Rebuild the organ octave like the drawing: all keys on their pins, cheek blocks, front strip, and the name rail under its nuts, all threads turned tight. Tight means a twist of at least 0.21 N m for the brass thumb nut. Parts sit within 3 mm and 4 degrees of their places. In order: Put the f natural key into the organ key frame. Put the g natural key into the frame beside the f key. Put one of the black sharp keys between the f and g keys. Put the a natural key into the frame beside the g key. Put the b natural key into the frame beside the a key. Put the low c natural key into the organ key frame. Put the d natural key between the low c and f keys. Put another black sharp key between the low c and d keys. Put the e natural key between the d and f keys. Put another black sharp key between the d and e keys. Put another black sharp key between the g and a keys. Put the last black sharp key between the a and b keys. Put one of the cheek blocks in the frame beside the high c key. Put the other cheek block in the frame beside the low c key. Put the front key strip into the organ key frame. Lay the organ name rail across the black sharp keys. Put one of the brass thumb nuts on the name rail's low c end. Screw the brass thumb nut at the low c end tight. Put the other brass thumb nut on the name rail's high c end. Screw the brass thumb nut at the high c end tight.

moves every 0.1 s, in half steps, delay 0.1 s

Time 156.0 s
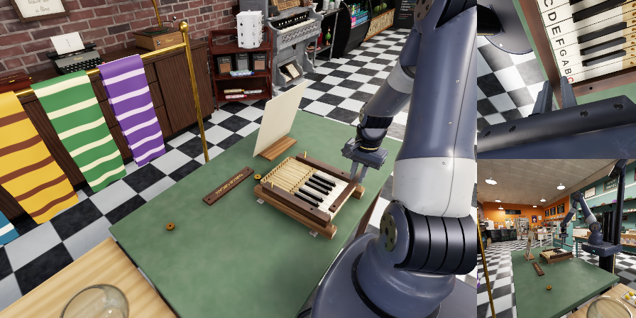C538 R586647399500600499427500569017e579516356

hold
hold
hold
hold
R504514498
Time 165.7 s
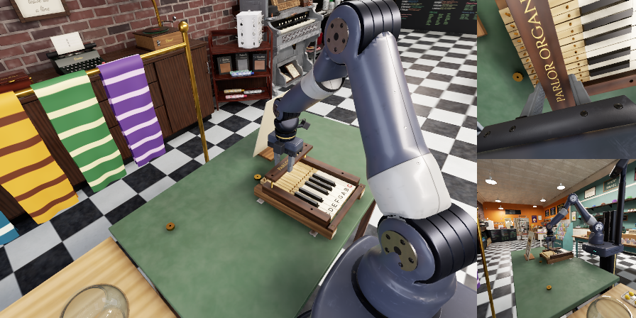C538 R531651422500600498574499433043e550529370

R500502498
hold
hold
R502500500
R502502502
R502506502
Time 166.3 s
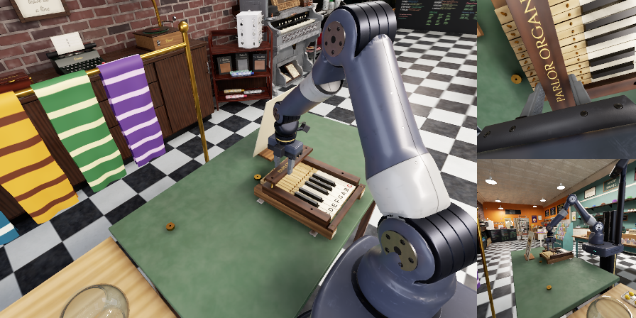C538 R531653423500600499574499433043e550530371

R502510500
R500510498
R500508498
hold
hold
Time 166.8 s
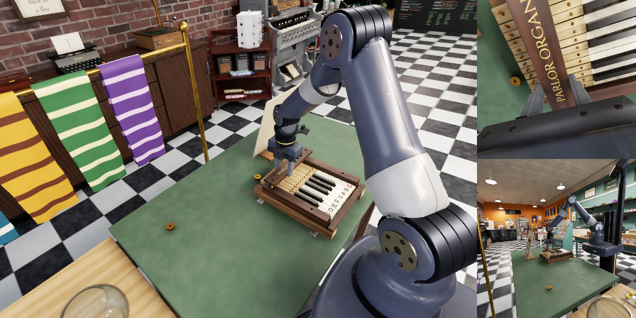C538 R531655423500600499574499433043e550531372

hold
R502510498
R500520498
R500524498
R500520500
R502510500
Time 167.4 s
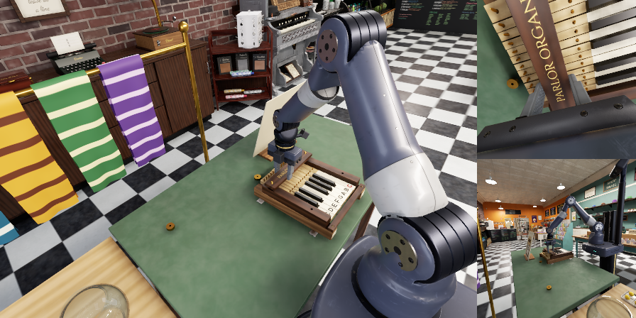C538 R531660423500600499574499433043e549534375

R502502498
hold
hold
R500498498500502500510
R500498500500502500506
